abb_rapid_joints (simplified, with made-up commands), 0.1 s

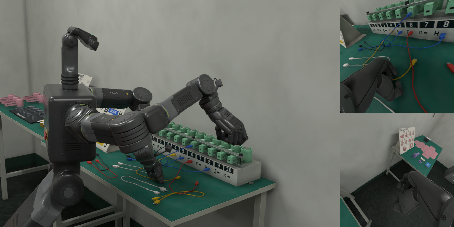R joints 130 76 -107 105 -104 86 -98, 472 -430 324, 14 25 -96, 65 -75 -10, 11, tips 17 29 107, 17 66 108, 6 43 74, -10 40 65, -21 39 60. L joints 88 7 -124 107 -123 96 9, 402 67 -5, 33 -11 -94, -30 -95 0, 7, tips 18 -31 106, 18 -63 107, 6 -43 74, -10 -40 66, -21 -39 60. Torso joints 295. Base. Camera -180 -1666 776, 32 91 -25, 94 -33 1
T_ROB_R: MoveAbsJ [129.6,75.5,-107.4,105.2,-104.4,85.8,-97.6], v10, fine, tool0;
T_ROB_R: g_MoveTo 10.7;
T_ROB_R: Set_thumb [17.1,28.7,106.5];
T_ROB_R: Set_index [17.4,65.6,107.9];
T_ROB_R: Set_middle [6.0,43.3,73.9];
T_ROB_R: Set_ring [-9.6,40.2,65.4];
T_ROB_R: Set_little [-20.9,38.8,59.6];
T_ROB_L: MoveAbsJ [87.7,6.6,-124.4,106.8,-123.4,96.3,9.3], v10, fine, tool0;
T_ROB_L: g_MoveTo 7.2;
T_ROB_L: Set_thumb [18.1,-31.1,105.9];
T_ROB_L: Set_index [17.7,-63.3,107.3];
T_ROB_L: Set_middle [6.3,-43.3,74.3];
T_ROB_L: Set_ring [-9.9,-40.2,66.0];
T_ROB_L: Set_little [-21.0,-39.0,59.9];
Set_torso [294.7];
Set_base [0.0,0.0,0.0];

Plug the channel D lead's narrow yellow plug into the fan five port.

T_ROB_R: MoveAbsJ [129.7,75.4,-107.4,105.1,-104.4,85.8,-97.7], v10, fine, tool0;
T_ROB_R: Set_thumb [17.2,28.5,105.9];
T_ROB_R: Set_index [17.2,65.3,107.8];
T_ROB_R: Set_middle [5.9,43.7,73.6];
T_ROB_R: Set_ring [-9.6,40.2,65.0];
T_ROB_R: Set_little [-20.6,38.8,59.6];
T_ROB_L: MoveAbsJ [87.2,6.5,-124.7,106.3,-123.6,96.0,9.3], v30, fine, tool0;
T_ROB_L: g_MoveTo 3.5;
T_ROB_L: Set_thumb [17.5,-33.0,106.3];
T_ROB_L: Set_index [18.2,-59.3,107.8];
T_ROB_L: Set_middle [6.3,-43.3,74.4];
T_ROB_L: Set_little [-20.6,-39.0,60.0];
Set_base [0.0,0.1,0.0];
